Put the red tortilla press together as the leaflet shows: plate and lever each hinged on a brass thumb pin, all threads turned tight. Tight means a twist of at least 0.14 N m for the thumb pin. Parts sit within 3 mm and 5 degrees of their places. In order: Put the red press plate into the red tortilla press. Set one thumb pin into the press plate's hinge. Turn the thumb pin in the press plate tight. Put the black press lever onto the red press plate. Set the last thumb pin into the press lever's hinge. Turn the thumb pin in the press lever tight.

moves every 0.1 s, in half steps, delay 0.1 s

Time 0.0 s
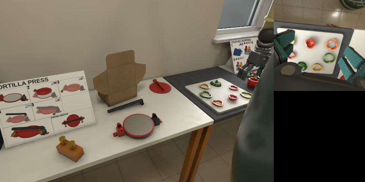C533 R656602439500600501402500482112e632432401

hold
B500500502
B500500506
B500500512
B500500518
B500500523
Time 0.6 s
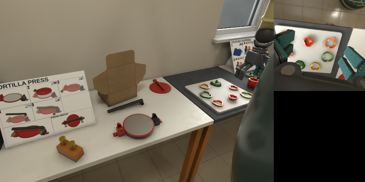C533 R651602441500600501402500478112e628432403

R496500501 B500500529
B500500535
B500500541
B500500546
B500500551
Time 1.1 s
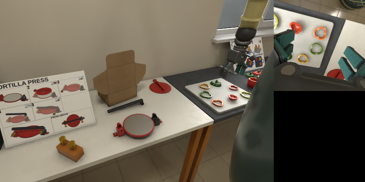C533 R629602448500600500406500467112e614432406

B500500555
R498498498 B500500560
B500500563
B500500567
B500500571
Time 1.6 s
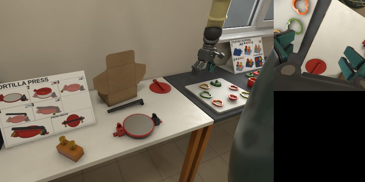C533 R590602452500600500416500447112e585432409

R498500500 B500500574
B500500577
B500500580
B500500581
R500498498 B500500582
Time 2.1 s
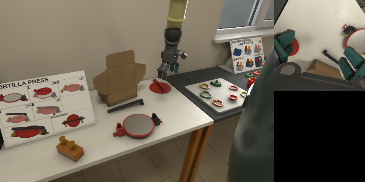C533 R532602444500600500437500422112e538432399

B500500583
B500500584
B500500585
B500500585
B500500585
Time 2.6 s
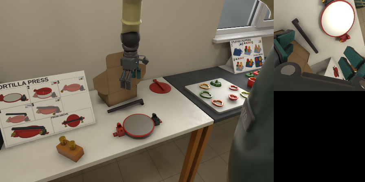C533 R486602421500600500462500408112e508432382

B500500583
B500500582
B500500579
B500500578
B500500574
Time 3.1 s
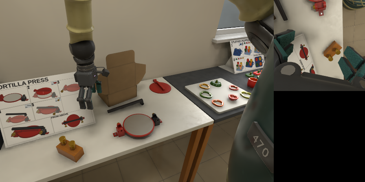C533 R446602382500600500492500400112e478432352

B500500572
B500500569
B500500564
B500500560
B500500557
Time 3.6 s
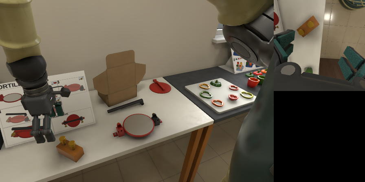C533 R423602341500600500519500402112e462432320

B500500551
B500500547
R502500502 B500500542
B500500536
B500500530
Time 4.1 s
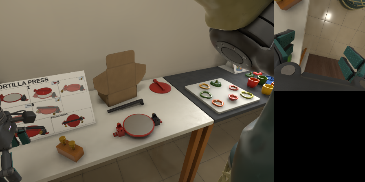C533 R413602310500600500536500407112e455432295

R500498502 B500500525
B500500519
B500500513
R500500502 B500500507
B498500500
